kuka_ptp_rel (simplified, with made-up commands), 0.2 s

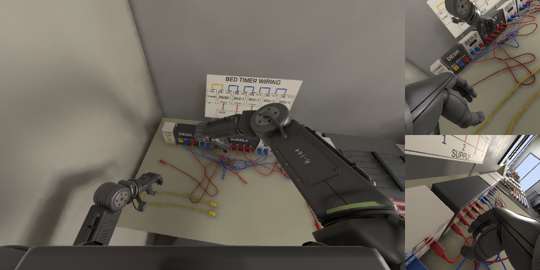R joints 84 0 -132 64 80 -81 162, 551 -96 89, 14 0 -99, 4 -100 0, 26, tips 13 20 104, 18 59 105, 4 59 105, -11 59 102, -23 61 92. L joints -28 20 2 138 30 -71 -3, 321 192 120, -4 -13 -99, -94 34 0, 28, tips 13 -19 104, 17 -60 105, 3 -59 105, -11 -60 102, -23 -62 91. Torso joints 838. Base. Head 0 50. Camera 130 1 703, 64 0 -77, 0 -100 0

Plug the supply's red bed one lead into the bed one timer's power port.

L: GRIP(27.4)
SET_base({forward -7.5, left -4.6, turn_left 5.67})
